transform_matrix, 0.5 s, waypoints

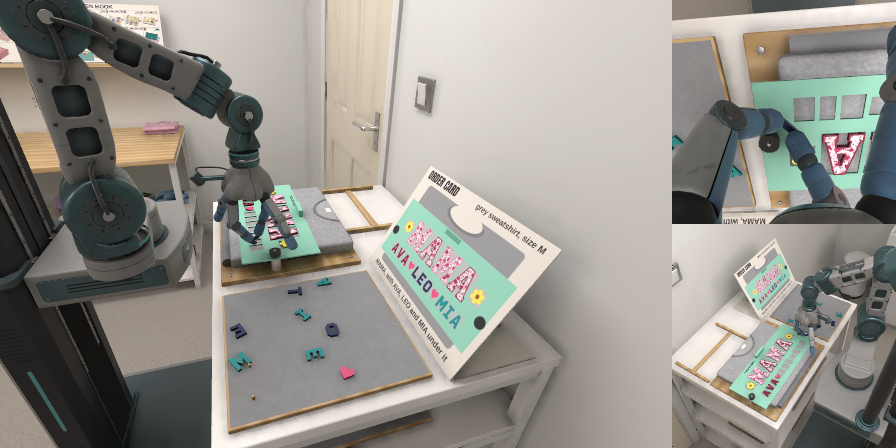R 328 -80 105, 0 -1 -100, 75 66 -1, 11, tips 0 -14 157, 112 0 148, 0 15 158, -112 0 148. Base. Camera 307 -775 507, 26 83 -49, 96 -28 2
matrix: -0.661 0.751 0.003 0.328 0.751 0.660 -0.015 -0.080 -0.013 -0.007 -1.000 0.105; gripper: 0.011; thumb: 0.000 -0.014 0.157; index: 0.112 0.000 0.148; middle: 0.000 0.015 0.158; ring: -0.112 0.000 0.148
base: 0.000 0.000 0.000

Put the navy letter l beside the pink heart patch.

matrix: -0.249 0.968 0.004 0.330 0.969 0.249 0.001 0.073 -0.001 0.004 -1.000 0.106; gripper: 0.000; thumb: 0.000 -0.011 0.156; middle: 0.000 0.011 0.155
